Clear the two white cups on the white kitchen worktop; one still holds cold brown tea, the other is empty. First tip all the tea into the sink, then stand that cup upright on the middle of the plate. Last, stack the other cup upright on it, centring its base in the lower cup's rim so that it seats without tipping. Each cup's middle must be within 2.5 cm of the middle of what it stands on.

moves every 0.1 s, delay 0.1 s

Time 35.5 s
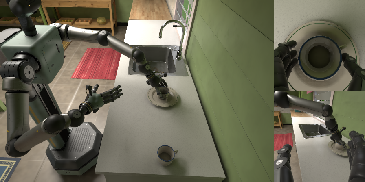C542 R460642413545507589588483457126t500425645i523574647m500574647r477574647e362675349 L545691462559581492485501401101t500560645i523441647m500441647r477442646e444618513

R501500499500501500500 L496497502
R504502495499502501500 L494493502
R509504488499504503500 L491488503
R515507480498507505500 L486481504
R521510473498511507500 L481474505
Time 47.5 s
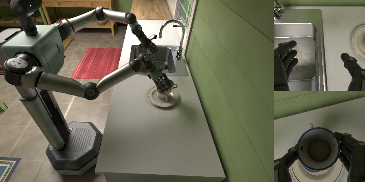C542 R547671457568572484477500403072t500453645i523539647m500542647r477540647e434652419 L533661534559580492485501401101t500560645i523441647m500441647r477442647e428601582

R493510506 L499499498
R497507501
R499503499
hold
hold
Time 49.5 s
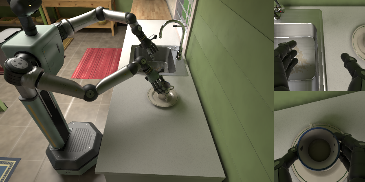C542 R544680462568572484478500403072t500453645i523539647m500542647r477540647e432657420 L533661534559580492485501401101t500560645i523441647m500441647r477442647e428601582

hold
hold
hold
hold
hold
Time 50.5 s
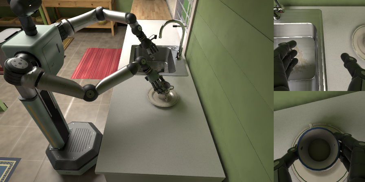C542 R544680462568572484478500403074t500452645i523539647m500543647r477541647e432657420 L533661534559580492485501401101t500560645i523441647m500441647r477442647e428601582

Rt500499500i500501500r500501500
Rt500498500i500502500m500502500r500502500
Rt500494500i500507500m500506500r500507500
Rt500491500i500513500m500509500r500511500
Rt500490500i500514500m500511500r500513500
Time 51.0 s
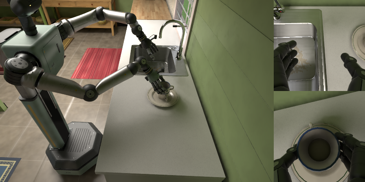C542 R544680462567572484478500403080t500449645i523543647m500546647r477544647e432657420 L533661534559580492485501401101t500560645i523441647m500441647r477442647e428601582

Rt500491500i500512500m500509500r500510500
Rt500496500
Rt500499500
hold
hold
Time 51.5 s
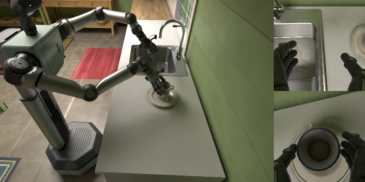C542 R544680462567572484478500403100t500440645i523558647m500558647r477558647e432657420 L533661534559580492485501401101t500560645i523441647m500441647r477442647e428601582

hold
hold
R497497499
R494494500
R488488501
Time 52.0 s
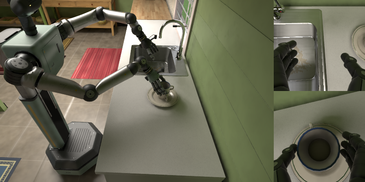C542 R544679462568572484478500403100t500440645i523558647m500558647r477558647e432657420 L533661534559580492485501401101t500560645i523441647m500441647r477442647e428601582

R483483502
R477476505
R472471506
R470468507
R470468506
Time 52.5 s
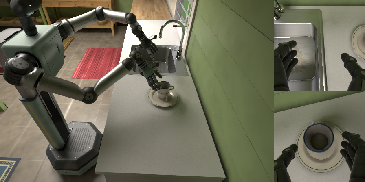C542 R534669464568572485478500403100t500440645i523559647m500558647r477558647e430661419 L533661534559580492485501401101t500560645i523441647m500441647r477442647e428601582

R473471506
R479478505
R485484503
R490489501
R494494500
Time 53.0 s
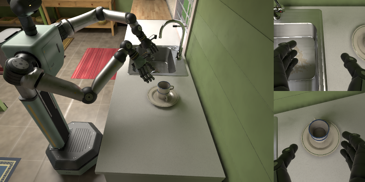C542 R521656467568572485478500403100t500440645i523559647m500558647r477558647e429662420 L533661534559580492485501401101t500560645i523441647m500441647r477442647e428601582

hold
hold
hold
hold
hold
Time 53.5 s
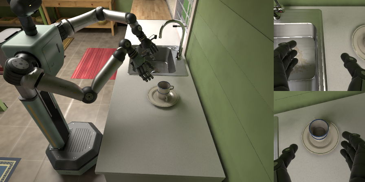C542 R520655467568572484477500403100t500440645i523559647m500558647r477558647e429662420 L533661534559580492485501401101t500560645i523441647m500441647r477442647e428601582

hold
hold
hold
hold
hold
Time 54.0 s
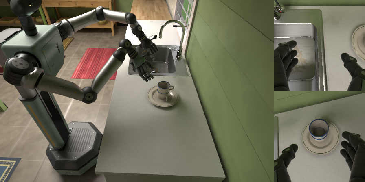C542 R520655467568572484477500403100t500440645i523559647m500558647r477558647e429662421 L533661534559580492485501401101t500560645i523441647m500441647r477442647e428601582

hold
hold
hold
hold
hold
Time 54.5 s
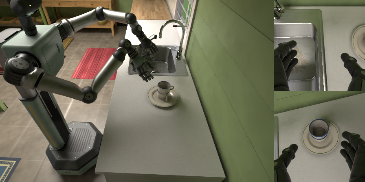C542 R520655467568572484477500403100t500440645i523559647m500558647r477558647e429662421 L533661534559580492485501401101t500560645i523441647m500441647r477442647e428601582

hold
hold
hold
hold
hold
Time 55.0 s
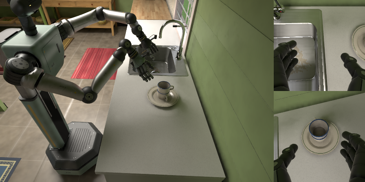C542 R520655467568572484477500403100t500440645i523559647m500558647r477558647e429662420 L533661534559580492485501401101t500560645i523441647m500441647r477442647e428601582

done
